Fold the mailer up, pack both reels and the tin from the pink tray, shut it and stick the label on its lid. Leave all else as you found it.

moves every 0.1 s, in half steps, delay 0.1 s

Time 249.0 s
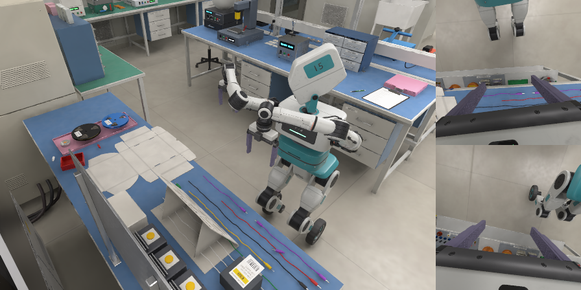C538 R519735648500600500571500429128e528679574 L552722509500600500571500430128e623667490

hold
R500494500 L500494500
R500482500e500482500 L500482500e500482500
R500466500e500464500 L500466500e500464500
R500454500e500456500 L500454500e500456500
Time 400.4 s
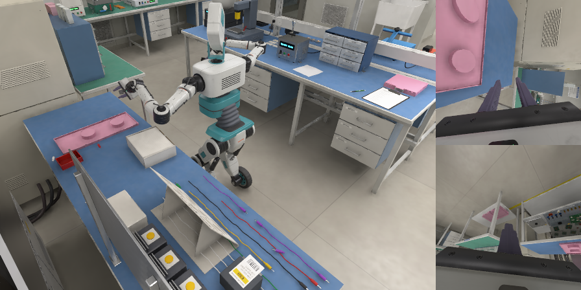C538 R467737816433574504494500400000e585690795 L340721664429549550453414518042e432702571

B449498545
B443498550
R500498500 B439497554
B435496558
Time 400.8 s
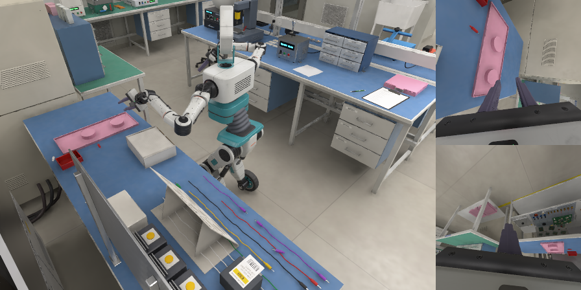C538 R464737790433574494509500400000e584690787 L362721621422549539451414510042e467702543

L502498500 B433496560
B432496561
B431496561
B432496561
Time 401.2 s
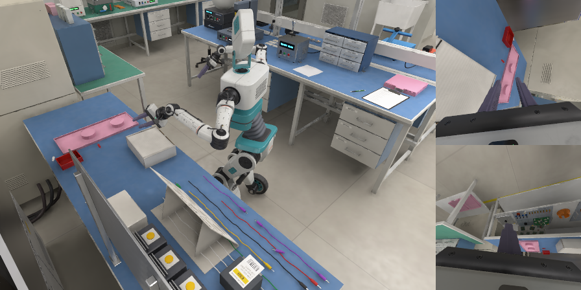C538 R466737759435574482527500404000e585690779 L398721573416549524450414501042e516702517

B434497559
B437497556
B441497553
B445497549
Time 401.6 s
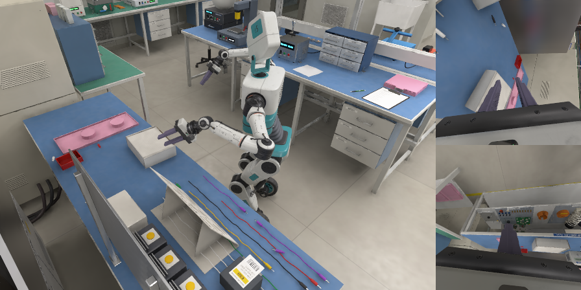C538 R474736730440574471544500410000e587690770 L439720536413549509451413492042e565702501

B451498544
B458499538
B465499531
L496502501 B472499524
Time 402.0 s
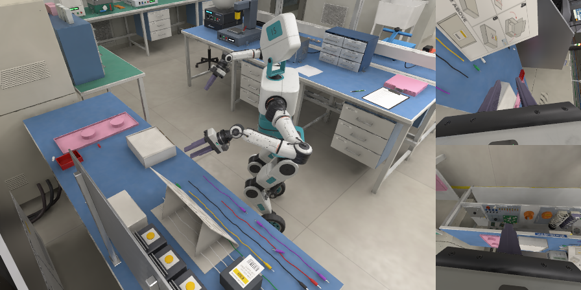C538 R481736713443574465553500415000e588690766 L467720516413549499452413487042e593702495

R500502502 L496500503 B480500517
R501502504 L496500503500500500500 B489500510
B499500506
B509500513
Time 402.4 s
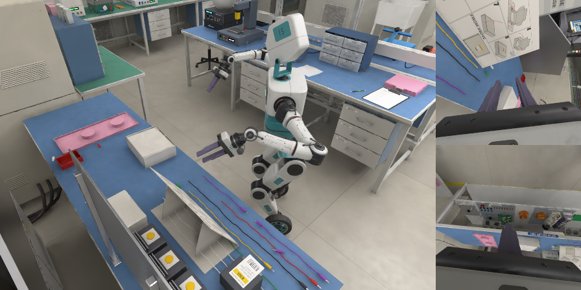C538 R484736707445574462557500418000e590691764 L480720509413549495453413484042e610702494

B520501528
R497500496 B530501544
R497502494 L499504496 B538502556
R497502496 B543502564
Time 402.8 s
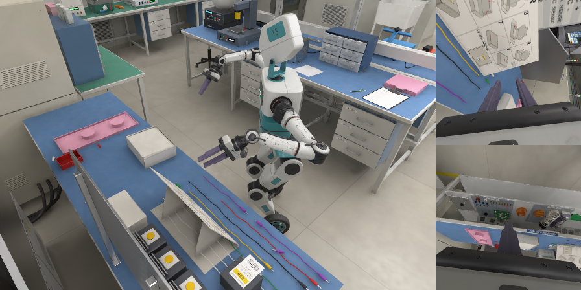C538 R467736695449574456565500424000e572691763 L482720498414549486454413480042e612702495

B546503567
B546503566
B542503561
B535502552
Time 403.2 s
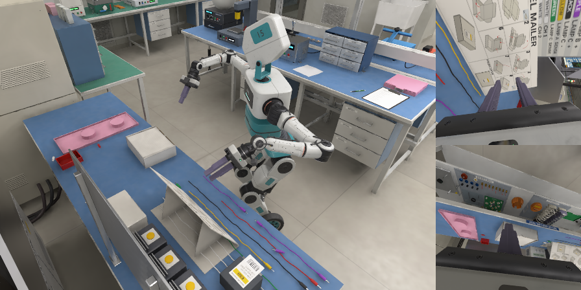C538 R436737665459574447579500439000e525690753 L490721475418549469459413471042e619702499

B526501539
L500498502 B515500524
R501498504
R503498506 L500498502
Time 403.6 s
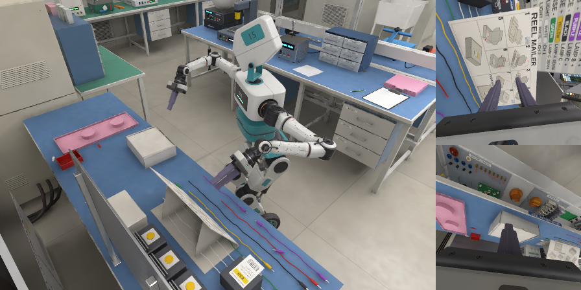C538 R423737647465574443585500447000e497690742 L497721464422549461462414467042e622702502

R503498504 L500498502
hold
hold
hold
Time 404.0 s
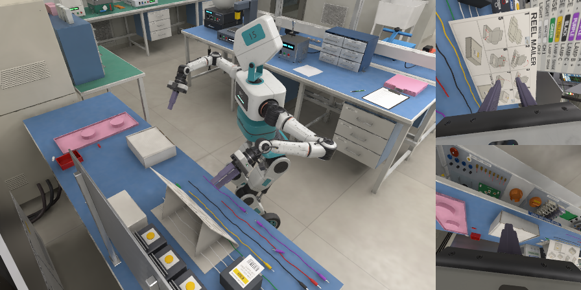C538 R424737648464574443585500447000e498691742 L497720465422549461462413467042e622702502

L532512465
L562524433
L576526420e542504539
L574526420e530510531
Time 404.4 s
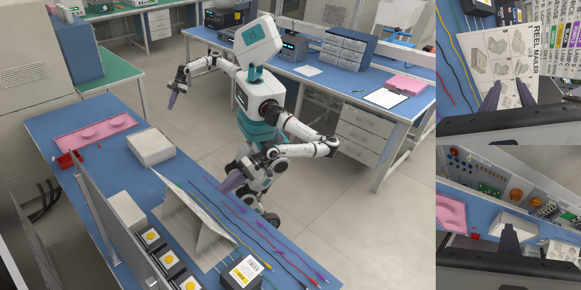C538 R424737648464574443585500447000e498691742 L508724453422549461462413467042e629702508

L570528419e518514521
L568530419e509520513
L564530420e499528504
L559530419
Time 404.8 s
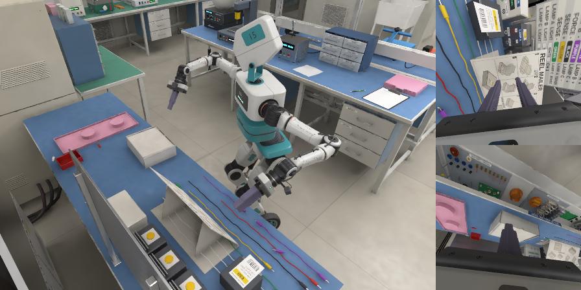C538 R424736648464574443585500447000e498691742 L521730438422549461463413467042e632705511

L556532420
L552534421
L549534419
L545534418
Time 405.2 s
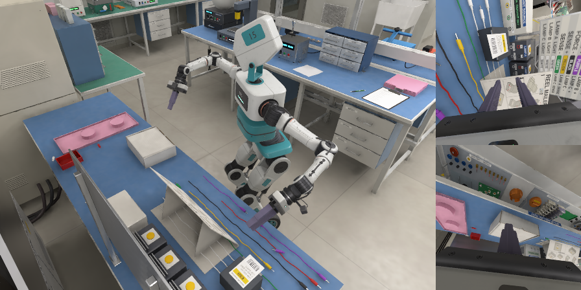C538 R424737648464574443585500447000e498691742 L533737420421549462463413467042e628711508

L538532425
L532528437
L524520455
L513512473
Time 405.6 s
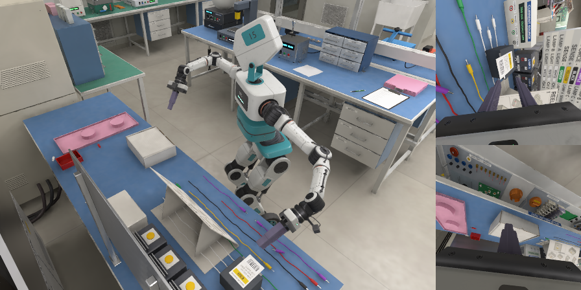C538 R424737648464574443585500447000e498691742 L541744405421548462463413467042e620714502

L506506489
hold
L502500500500500500500
hold
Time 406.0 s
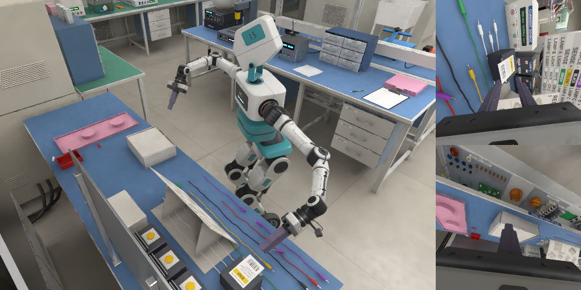C538 R424737648464574443585500447000e498691742 L542745402422549461462413467042e617714500

hold
L488520480500502500500
L477538464
L469536465
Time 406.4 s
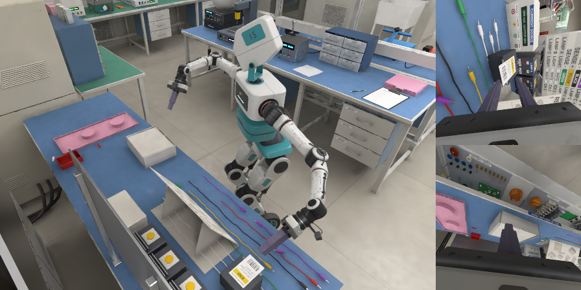C538 R424737648464574443585500447000e498691742 L539749399421548463462413467042e611714496

L469524478
L475514487
L482510491
hold
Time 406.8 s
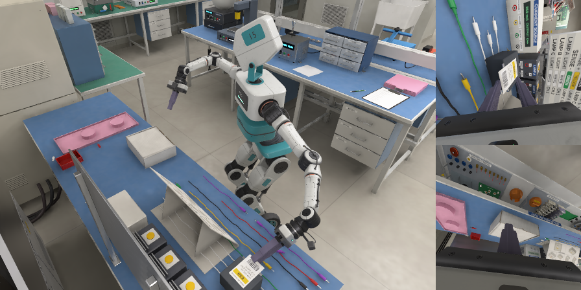C538 R424737648464574443585500447000e498691742 L534753395421548463462413467042e605713493

hold
hold
L500502500500500500460
L500502500500500500460
L500500500500500500460
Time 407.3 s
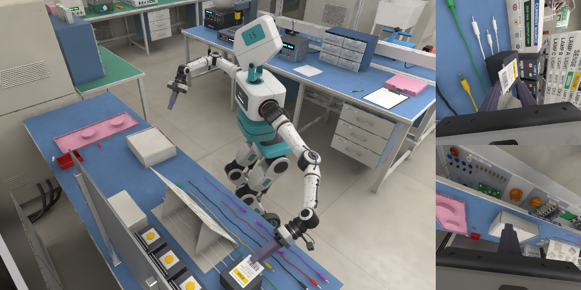C538 R424737648464574443585500447000e498691742 L533753395421549462462413468042e604713493

L500500500500500500473
hold
hold
L500500502
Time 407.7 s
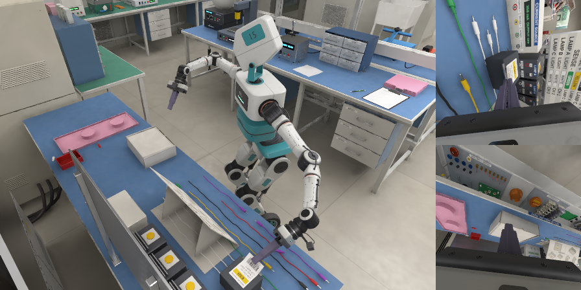C538 R424737648464574443585500447000e498691742 L534753395421549463462413468000e604713493

L512490510
L522476520
L524456520
L514440511
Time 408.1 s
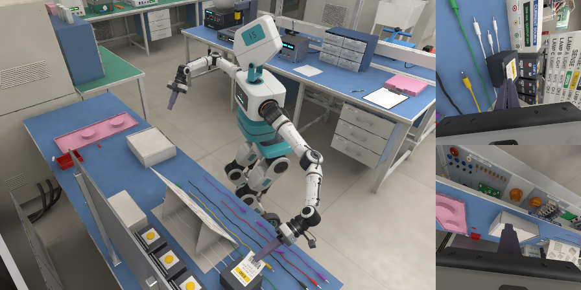C538 R424737648464574443585500447000e498691742 L536751397421549462462413468000e609713495

L505436505
L501440504
L500456502
L500476500
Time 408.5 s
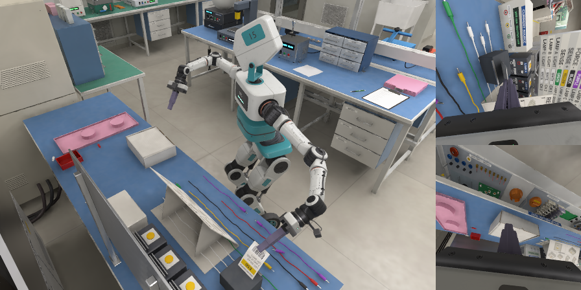C538 R424737648464574443585500447000e498691742 L538736399421549462462413468000e612709496

L500490500
hold
hold
hold
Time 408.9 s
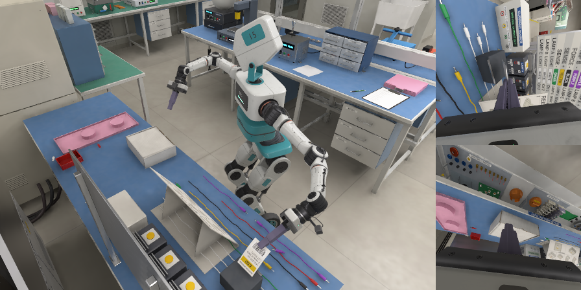C538 R424737648464574443585500447000e498691742 L538734399421549462462413468000e612709496

L532496539500512500500
L561492580502524498500
L560488596502526498500
L537488595503522495500
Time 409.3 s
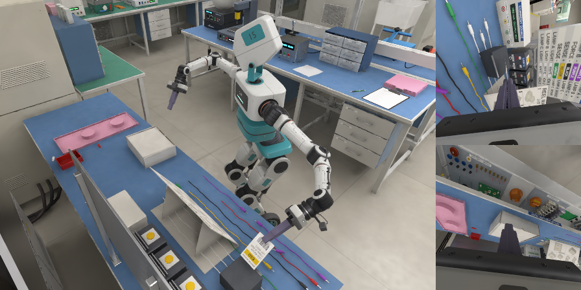C538 R424736648464574443585500447000e498691742 L546733410418549471458414471000e621712502

L512490593505518495500
L491488591505512493500
L469488590507506493500
L448486590509502492500
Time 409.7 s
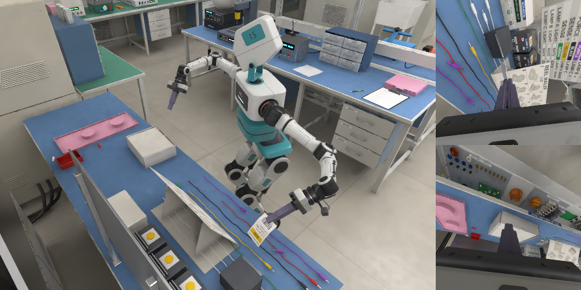C538 R424737648464574443585500447000e498691742 L548730430418554481451417474000e630713511

L430486589508498490500
L417486588508496488500
L413488586508494488500
L411486585508494490500
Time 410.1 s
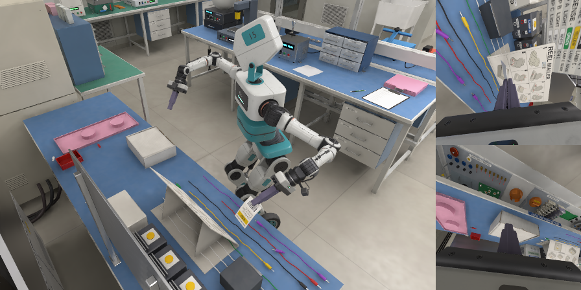C538 R424737648464574443585500447000e498691742 L532727449423562482446423468000e633707513

L411486587508492490500
L411486587508492490500e463468458
L411486587508492490500e449474449
L413486584508492490500e427474439
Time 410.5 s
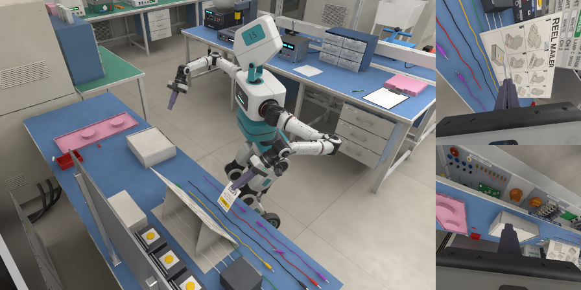C538 R424736648464574443585500447000e498691742 L514724466429568481442428461000e628701507

L413486584508492490500
L411488587506494491500
L413490588505494493500
L413494588505494495500
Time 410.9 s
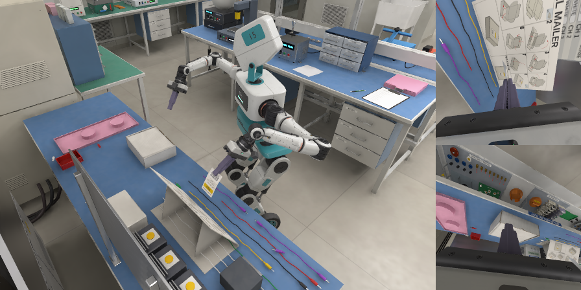C538 R424737648464574443585500447000e498691742 L495721485436574481439435454000e609695493

L413498588502496500500
L415500588e372490480
L416502592498498502500e370490491
L416506592497498505500e368492504
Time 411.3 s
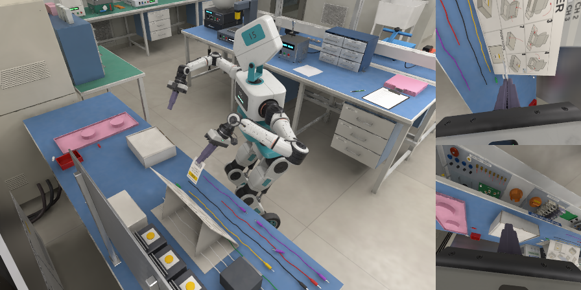C538 R424736648464574443585500447000e498690742 L476721504438576480439437451000e581693485

L417512594494500509500e376494514
L419514595492502512500
L419514595492504512500
R498502498 L419516595492504512500
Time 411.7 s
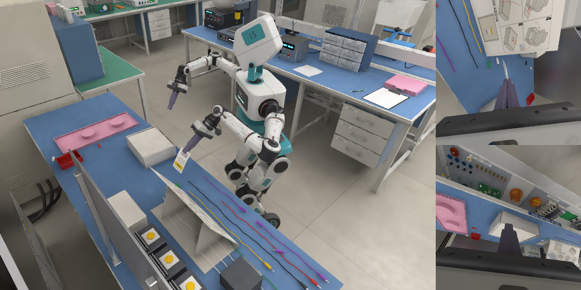C538 R424736648464574443585500447000e498690742 L457723525434571476443432454000e552692488

R479502488 L419516595490504512500
R461502477 L419516595491502514500e395506568
R451504471 L419518595493502514500e403506576
R451506471 L419516595490504512500e412506582
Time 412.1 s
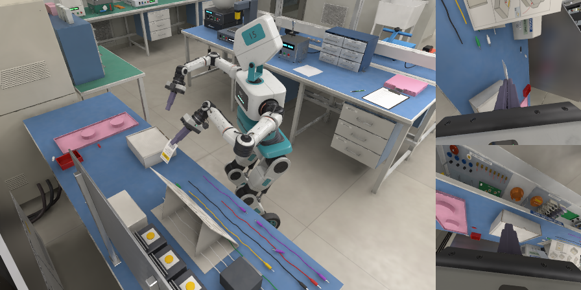C538 R418737645465574443585500447000e492689737 L437727549427562472450423461000e522694505

R454506472 L421516595490504512500
R452504473 L420516593490504512500
R452502473 L420516593492504512500
R454504472 L424516590494504511500
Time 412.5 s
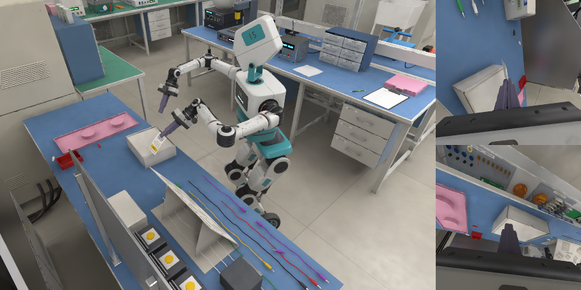C538 R407738638465574443585500447000e483690729 L419730570421553469456416468000e506697527

R452504473 L428516588495502507500
R451504471e469494455 L433518583497502505500e467506602
R451504471 L443522574
R452502473 L455526560
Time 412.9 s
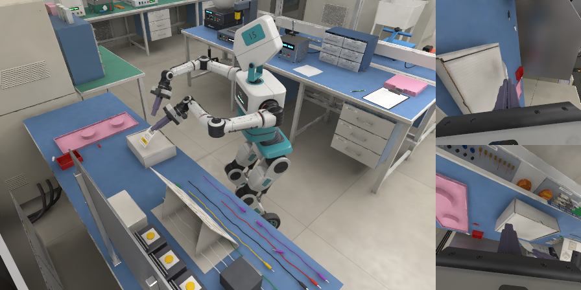C538 R396739632465574443585500447000e476689719 L404734589418548468460413471000e498699549

R452504473 L479536537502502498500
R452504473 L501546516505502495500
R451504471 L514550507506502491500
R451504471 L516552509508500488500
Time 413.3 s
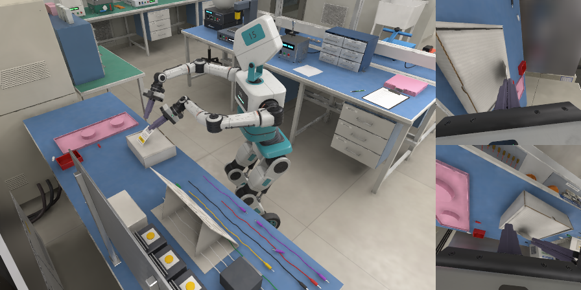C538 R386740626465574443585500447000e470691706 L401743596419551470458415469000e498704555

R452504473 L512546508508500488500
R454504474 L509538504508500490500
R472502483 L504520501505500493500
hold
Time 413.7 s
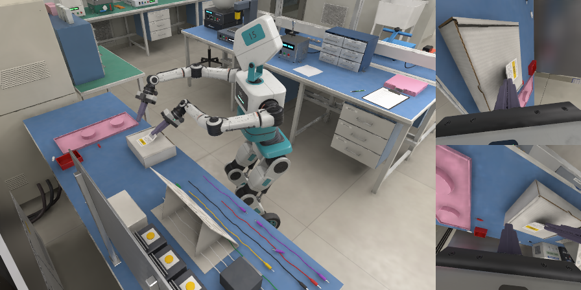C538 R377741621465574443585499447000e466693695 L403751598423558473452420465000e498707555

hold
hold
hold
hold
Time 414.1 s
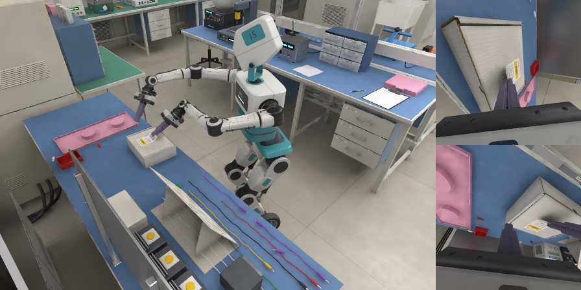C538 R376741620464574443585500447000e466693694 L403752598424559473450421464000e498707555

hold
R502500500 L502500500
hold
hold
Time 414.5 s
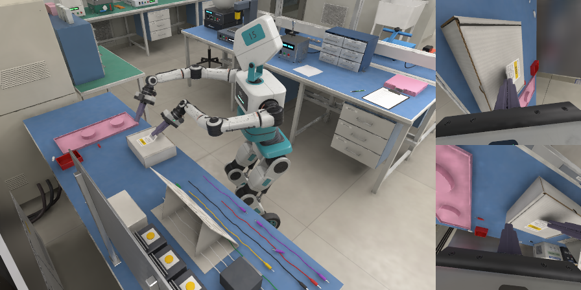C538 R376741620464574443585500447000e466693694 L403752598424560473450421464000e498707555

hold
L500496500500500500513
R500500500 L500494500500500500516
hold
